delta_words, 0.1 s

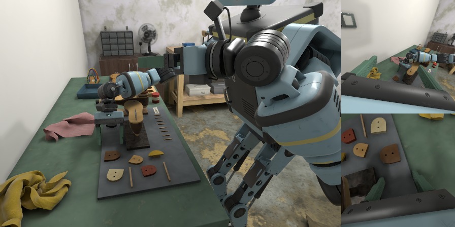R -236 473 704, 9 85 -51, -99 0 -16, 75. L -15 98 462, -78 17 61, 63 14 76, 110. Base. Camera 501, 1 44 90, 100 -1 0

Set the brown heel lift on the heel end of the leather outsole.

R up 9 B500500500
